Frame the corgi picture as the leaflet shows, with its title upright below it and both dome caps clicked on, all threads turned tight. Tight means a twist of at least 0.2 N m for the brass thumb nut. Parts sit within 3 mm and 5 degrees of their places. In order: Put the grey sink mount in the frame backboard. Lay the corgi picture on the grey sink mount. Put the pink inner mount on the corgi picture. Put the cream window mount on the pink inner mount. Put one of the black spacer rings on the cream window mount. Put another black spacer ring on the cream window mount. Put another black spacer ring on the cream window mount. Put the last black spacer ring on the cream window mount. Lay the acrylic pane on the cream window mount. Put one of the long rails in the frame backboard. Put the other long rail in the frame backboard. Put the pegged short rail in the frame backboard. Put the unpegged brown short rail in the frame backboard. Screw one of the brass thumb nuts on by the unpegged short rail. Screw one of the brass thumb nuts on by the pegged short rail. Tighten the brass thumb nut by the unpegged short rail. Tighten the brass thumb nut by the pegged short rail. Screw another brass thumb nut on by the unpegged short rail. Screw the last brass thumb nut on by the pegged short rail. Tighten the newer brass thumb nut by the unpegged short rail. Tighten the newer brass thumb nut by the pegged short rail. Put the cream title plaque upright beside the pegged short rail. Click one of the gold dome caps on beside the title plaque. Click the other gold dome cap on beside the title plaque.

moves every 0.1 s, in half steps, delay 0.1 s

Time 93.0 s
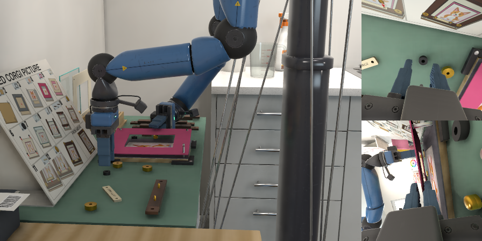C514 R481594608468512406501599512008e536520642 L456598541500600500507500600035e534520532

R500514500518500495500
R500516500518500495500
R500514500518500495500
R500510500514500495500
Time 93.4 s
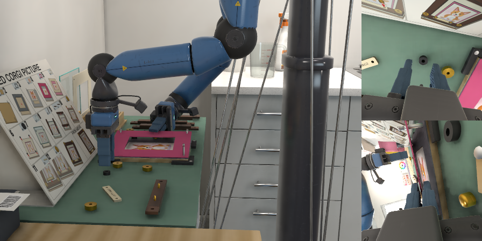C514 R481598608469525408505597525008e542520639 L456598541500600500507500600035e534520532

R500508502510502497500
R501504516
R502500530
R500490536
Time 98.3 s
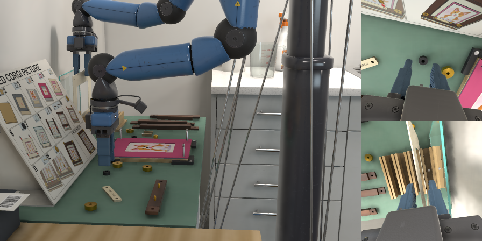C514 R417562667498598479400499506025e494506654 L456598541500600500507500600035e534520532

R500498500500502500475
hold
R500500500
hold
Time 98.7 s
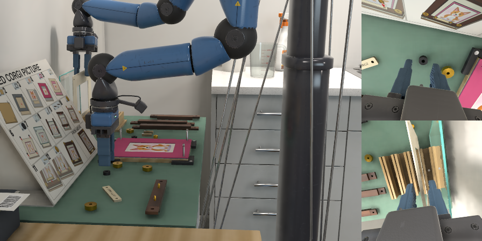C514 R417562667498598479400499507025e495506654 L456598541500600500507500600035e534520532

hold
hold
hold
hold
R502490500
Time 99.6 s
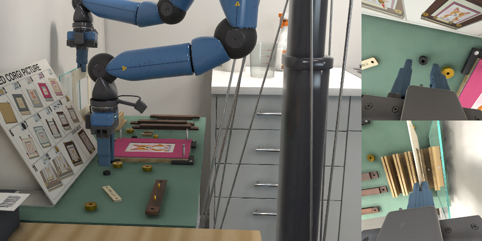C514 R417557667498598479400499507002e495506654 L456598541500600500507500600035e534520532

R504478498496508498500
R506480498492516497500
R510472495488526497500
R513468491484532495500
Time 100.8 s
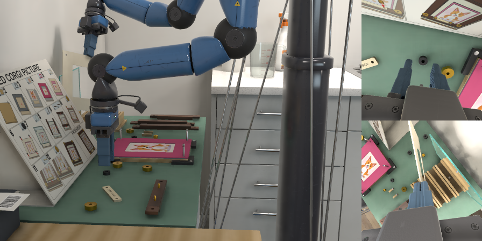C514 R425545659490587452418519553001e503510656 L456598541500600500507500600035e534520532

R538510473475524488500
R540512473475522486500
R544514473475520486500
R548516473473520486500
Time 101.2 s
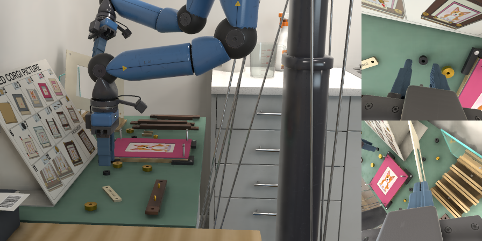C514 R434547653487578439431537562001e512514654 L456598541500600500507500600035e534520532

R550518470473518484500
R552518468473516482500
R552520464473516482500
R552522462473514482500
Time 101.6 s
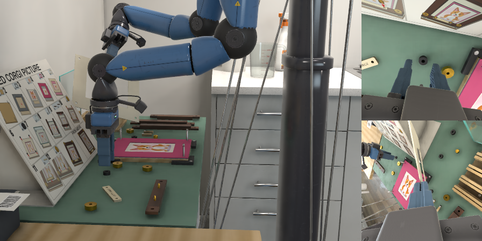C514 R445551647486566426446558561001e522517650 L456598541500600500507500600035e534520532

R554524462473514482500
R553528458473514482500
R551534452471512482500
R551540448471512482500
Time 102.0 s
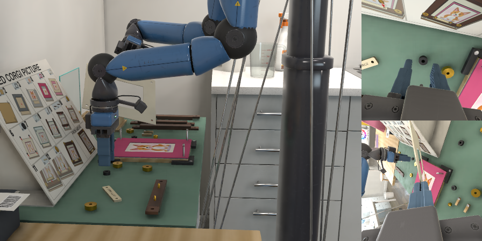C514 R456556638485551415462576552001e532520645 L456598541500600500507500600035e534520532

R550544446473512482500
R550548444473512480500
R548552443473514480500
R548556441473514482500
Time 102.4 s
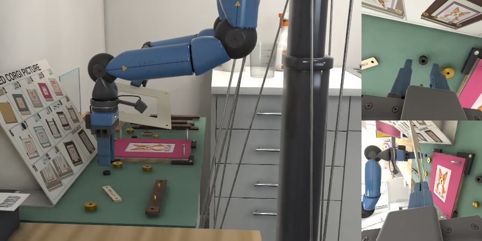C514 R467566626483533407479591537001e541520639 L456598541500600500507500600035e534520532

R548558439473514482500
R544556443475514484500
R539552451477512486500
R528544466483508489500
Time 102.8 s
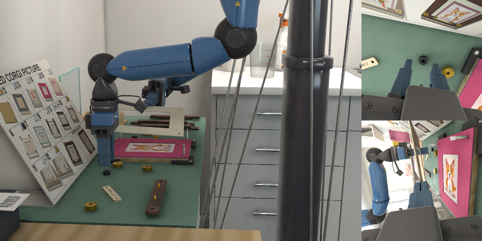C514 R478579613476516404495598518001e546520636 L456598541500600500507500600035e534520532

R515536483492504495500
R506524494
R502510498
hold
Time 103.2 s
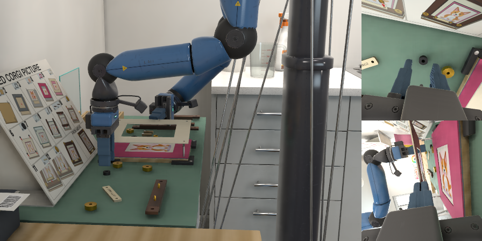C514 R482587608472509404500600509001e543520638 L456598541500600500507500600035e534520532

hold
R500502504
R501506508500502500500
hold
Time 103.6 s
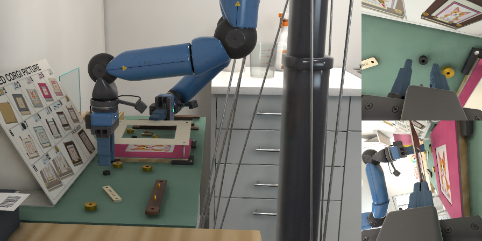C514 R482588608473510404501599510001e542520639 L456598541500600500507500600035e534520532

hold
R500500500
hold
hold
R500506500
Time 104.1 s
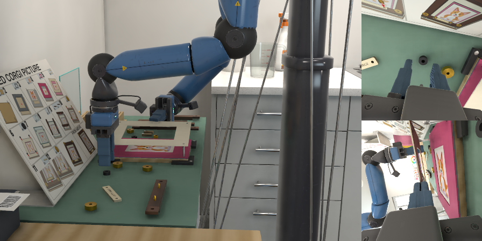C514 R482588609472510405501599510001e541520639 L456598541500600500507500600035e534520532

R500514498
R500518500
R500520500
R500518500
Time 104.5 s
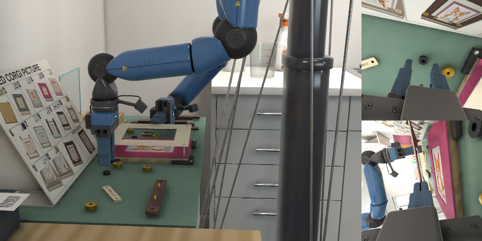C514 R482591609472509404501600510001e538520641 L456598541500600500507500600035e534520532

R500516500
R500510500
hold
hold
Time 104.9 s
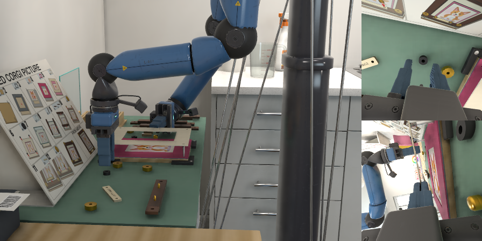C514 R482593609472508404501600508001e533520644 L457598541500600500507500600035e534520532

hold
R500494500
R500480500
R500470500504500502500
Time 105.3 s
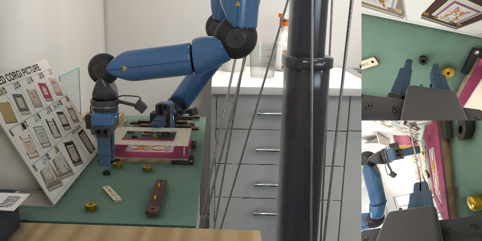C514 R482593609472509404501600509001e535520643 L456598541500600500507500600035e534520532

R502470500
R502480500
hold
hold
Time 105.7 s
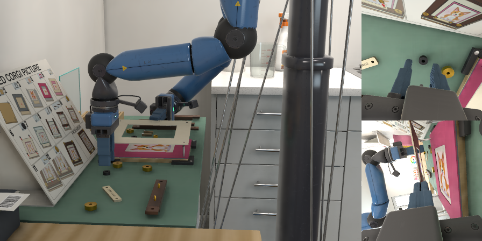C514 R482587609472511405500599511001e543520638 L456598541500600500507500600035e534520532

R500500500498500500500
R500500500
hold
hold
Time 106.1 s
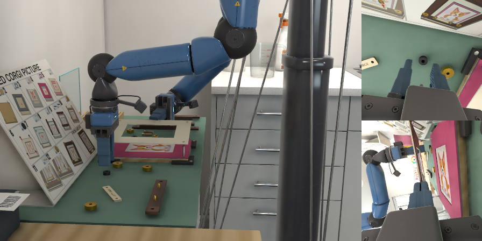C514 R482587609472510405500599510001e543520638 L456598541500600500507500600035e534520532

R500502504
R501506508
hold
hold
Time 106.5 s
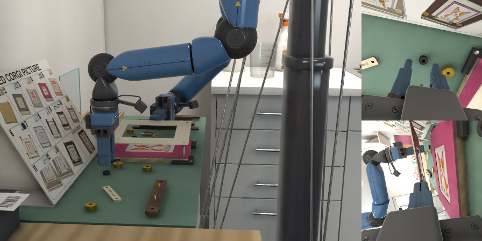C514 R482588609472510405500599510001e542520639 L456598541500600500507500600035e534520532

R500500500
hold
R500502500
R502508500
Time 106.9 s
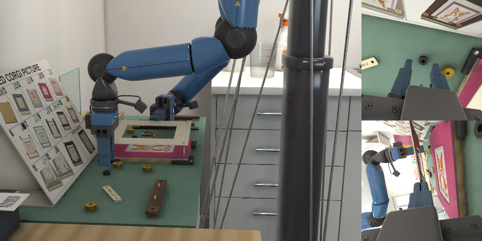C514 R482588610472510405500599510001e541520639 L456598541500600500507500600035e534520532

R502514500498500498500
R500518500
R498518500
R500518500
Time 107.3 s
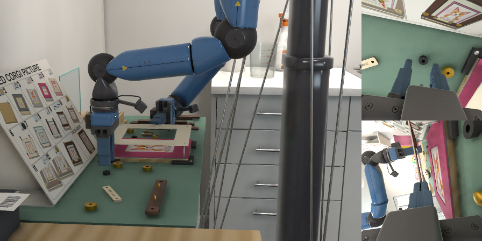C514 R482591610472509404501600509001e537520642 L456598541500600500507500600035e534520532

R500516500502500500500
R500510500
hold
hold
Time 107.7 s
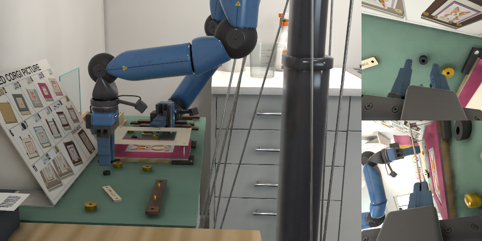C514 R482593610472508404501600508001e533520644 L457598541500600500507500600035e534520532

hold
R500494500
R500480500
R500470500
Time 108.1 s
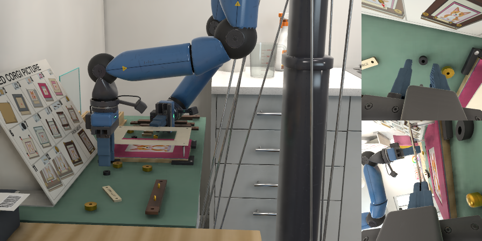C514 R482592610472509404501600509001e534520643 L456598541500600500507500600035e534520532

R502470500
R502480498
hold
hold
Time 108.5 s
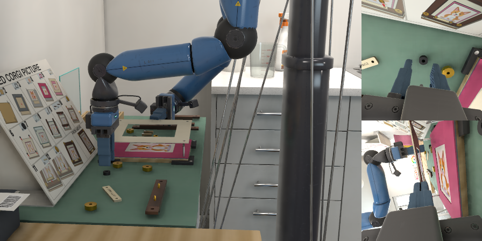C514 R482587609472510404501600510001e542520639 L456598541500600500507500600035e534520532

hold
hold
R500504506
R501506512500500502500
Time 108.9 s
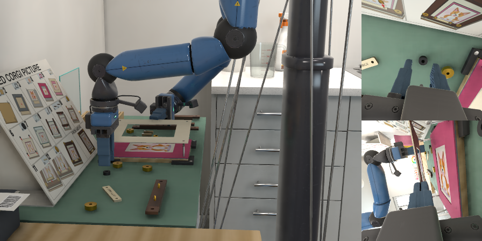C514 R482587610472509404501600510001e542520639 L456598541500600500507500600035e534520532

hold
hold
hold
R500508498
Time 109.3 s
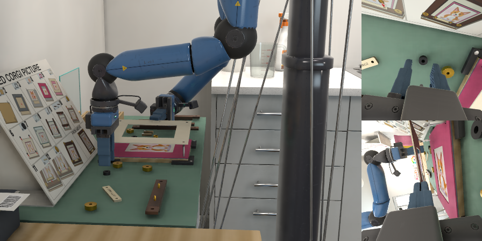C514 R482588611472509405500600510001e541520640 L456598541500600500507500600035e534520532

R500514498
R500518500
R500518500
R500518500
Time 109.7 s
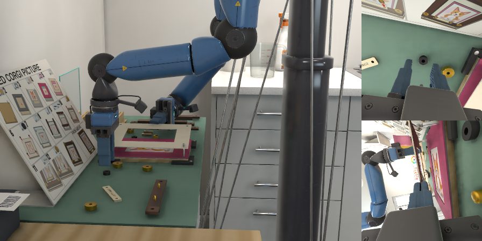C514 R482591611472509405500600510001e537520642 L456598541500600500507500600035e534520532

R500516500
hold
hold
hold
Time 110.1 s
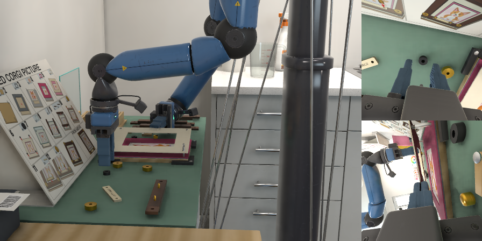C514 R482594611472509404500600510001e533520645 L456598541500600500507500600035e534520532

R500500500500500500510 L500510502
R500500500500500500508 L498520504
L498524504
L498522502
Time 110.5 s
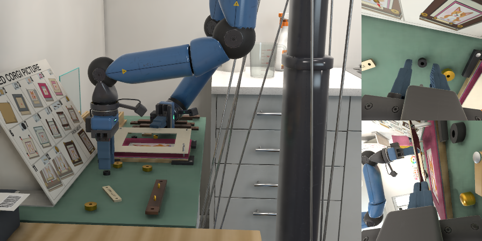C514 R482594611472510405500600510001e533520645 L456601541500600500507500600035e533520532

L500520502
L500518500500500500475
R500504500506500498500 L500510500
R500510500514500495500 L500502500
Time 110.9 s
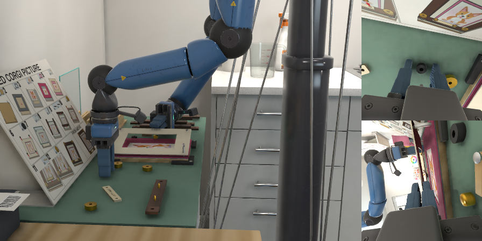C514 R482594611472510405501599510007e533520645 L456606542500600500507500600035e531520532

R502516498520500495500
R502518500522500494500
R502516500520500495500
R500512502514500495500
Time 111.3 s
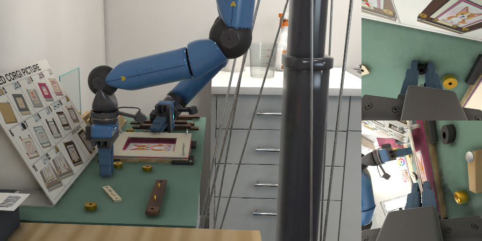C514 R482598611473525407505597525007e540520640 L456606542500600500507500600016e531520532

R501506516508500497500
R500500532 L500498500
R500488536 L502482502
R500478536502500500527 L508464505
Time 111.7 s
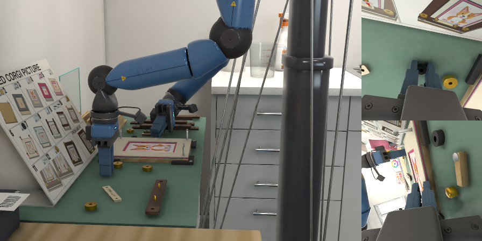C514 R482598615473530409506595530007e541520639 L456605542500600500507500600016e531520532

R498466528510498497500 L529454516
R491458519520496495500 L556450528
R487466509528494494500 L575458539
R482482505534494494500 L587470544
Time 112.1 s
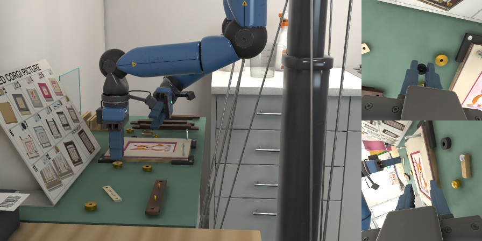C514 R481591621476541412508591540034e546520635 L464595546499600500507500600016e540520531

R480494503536494494500 L592474548
R480498503536494494500 L590474548
R480504505534494494500 L590474548
R480506505534494494500 L590474548
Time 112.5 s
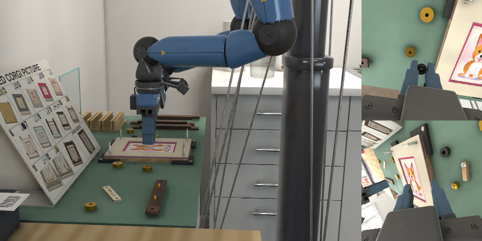C514 R476590622483565426510576564034e552519634 L484589557499600500507500600016e554518522

R482506505536496494500 L585476546
R482508503536496494500 L577482541
R482510503536496494500 L554498528
R482510505536496494500 L529514516
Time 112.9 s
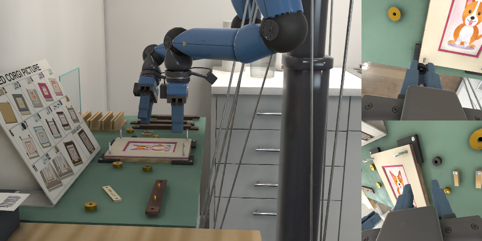C514 R472591623489583445511556582034e553519636 L502584566499600500507500600016e556514509

R482510507536494496500 L513514507
R482512507536494496500
R484514505536496494500
R486514505536496494500
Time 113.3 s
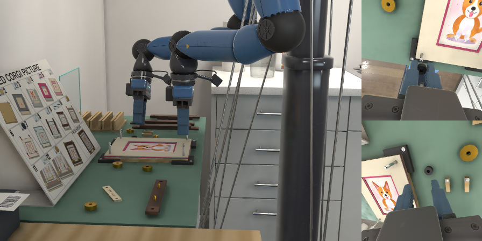C514 R468594624495595470509530595034e550520639 L504586568500600500507500600016e555514507

R486516505534496494500
R486516503532496496500
R490512503524498496500
R494508502516498499500
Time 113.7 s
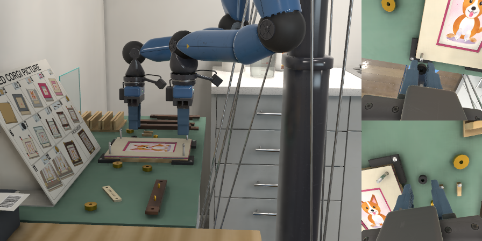C514 R465598625499600495507505600034e544520639 L504586567500600500507500600016e555514507

hold
hold
hold
R500498500500500498500
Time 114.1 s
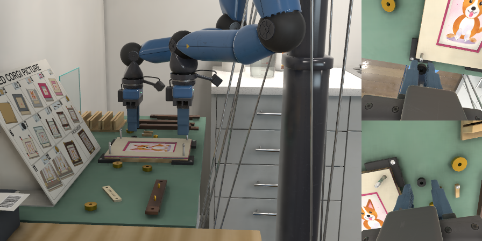C514 R465598625499600500507500600034e542520639 L504586567500600500507500600016e555514507

Re498506500 L500498500e500506500
Re504514500 Le500514500
Re506520502 Le502520498
Re506526502 Le502524498
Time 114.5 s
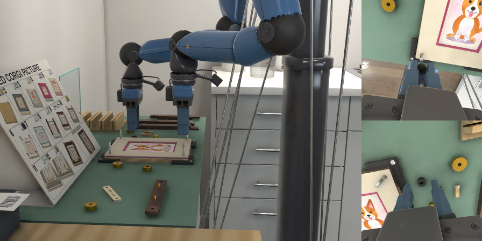C514 R465598625500600500507500600034e542522639 L504586568500600500507500600016e555516506

Re506530502 L500498500e502530498
Re506534502 Le502534500
Re506538502 Le500538500
Re506540502 Le500540500
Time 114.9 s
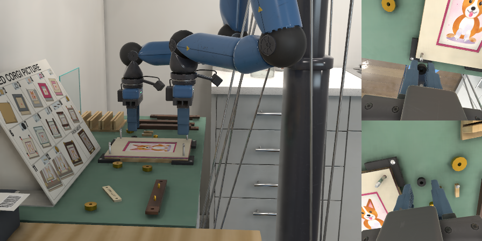C514 R465598625500600500507500600034e543528639 L504586567500600501507499600016e555522506

Re504540500 Le498542500
Re502540500 Le498542502
Re502538500 Le498540502
Re500536500 L500500500e496538504
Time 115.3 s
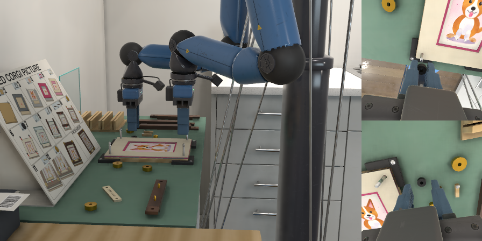C514 R465598625500600500507500600034e544537640 L504586567500600501507499600016e555531506

Re500532500 Le496534504
Re498528500 Le496530504
R500502500e498522500 Le496524504
Re500516500 L500502500
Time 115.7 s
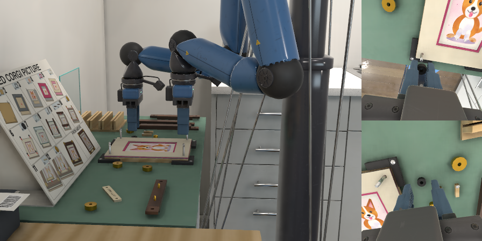C514 R465598625500600500507500600034e543545640 L504586567500600500507500600016e555538506

hold
hold
hold
hold
R500510498 L502516500
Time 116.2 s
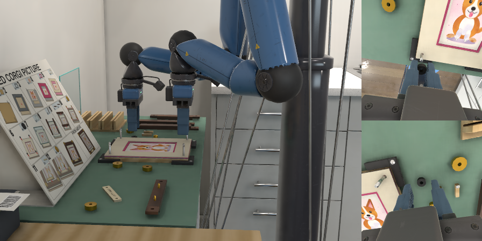C514 R465598625500600500507500600034e543547640 L504586567500600500507500600016e555541507

R502520498 L502532500
R502524498 L502532500
R502524500 L500528500
R500522500 L500530500
